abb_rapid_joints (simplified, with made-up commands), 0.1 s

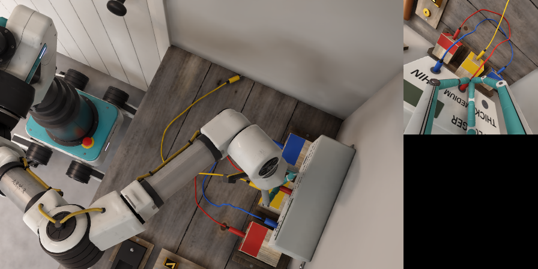R joints 128 18 -106 86 104 -79 -33, 719 -17 240, 28 2 -96, -12 99 -2, 0, tips 0 -10 198, 6 4 200, -1 3 197. Torso joints 237. Base. Camera 611 -214 1508, -8 18 -98, 92 40 0
MoveAbsJ [128.4,18.5,-105.7,86.0,104.2,-79.1,-32.7], v10, fine, tool0;
g_MoveTo 0.5;
Set_thumb [0.0,-9.6,197.6];
Set_index [5.9,3.6,199.6];
Set_middle [-1.2,3.3,196.5];
Set_torso [236.7];
Set_base [0.0,0.0,0.0];

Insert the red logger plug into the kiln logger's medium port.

MoveAbsJ [129.2,19.3,-106.5,88.3,103.7,-77.7,-31.6], v100, fine, tool0;
g_MoveTo 6.5;
Set_thumb [0.0,0.4,193.6];
Set_index [-11.1,-6.4,190.6];
Set_middle [5.8,-3.7,191.5];
Set_base [0.2,0.1,0.0];
